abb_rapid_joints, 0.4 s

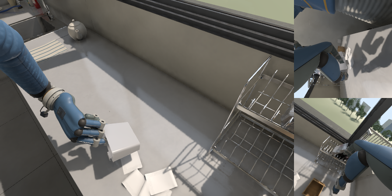R joints 140 16 33 106 89 35 -96, 727 -134 1346, 0 0 -100, 100 0 0, 154, tips 26 -17 196, 37 167 199, 7 168 200, -22 168 194. L joints 82 14 -29 74 -82 97 -42, 598 391 931, 63 -43 -65, 38 90 -23, 25, tips 27 -40 198, 28 -110 200, 11 -70 102, -19 -67 91. Torso joints 550. Camera 503 -9 1523, 42 52 -74, 73 -68 -7
T_ROB_R: MoveAbsJ [140.4,16.1,32.6,106.1,89.1,35.3,-96.3], vmax, fine, tool0;
T_ROB_R: g_MoveTo 153.6;
T_ROB_R: Set_thumb [26.3,-17.3,196.4];
T_ROB_R: Set_index [37.1,167.0,198.5];
T_ROB_R: Set_middle [7.0,167.8,199.6];
T_ROB_R: Set_ring [-22.1,168.4,193.7];
T_ROB_L: MoveAbsJ [81.8,14.2,-29.1,73.9,-82.0,97.2,-41.7], vmax, fine, tool0;
T_ROB_L: g_MoveTo 24.8;
T_ROB_L: Set_thumb [26.5,-39.6,197.7];
T_ROB_L: Set_index [28.0,-110.4,200.1];
T_ROB_L: Set_middle [10.8,-70.3,102.5];
T_ROB_L: Set_ring [-18.6,-67.5,91.2];
Set_torso [550.1];

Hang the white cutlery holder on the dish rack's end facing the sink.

T_ROB_R: MoveAbsJ [140.4,16.1,32.6,106.2,89.0,35.3,-96.2], vmax, fine, tool0;
T_ROB_L: MoveAbsJ [84.1,17.1,-26.1,79.1,-79.0,97.8,-26.4], vmax, fine, tool0;
T_ROB_L: g_MoveTo 10.4;
T_ROB_L: Set_thumb [27.1,-47.0,196.3];
T_ROB_L: Set_index [28.4,-103.6,198.1];
T_ROB_L: Set_middle [10.8,-71.6,101.4];
T_ROB_L: Set_ring [-18.6,-68.7,90.6];
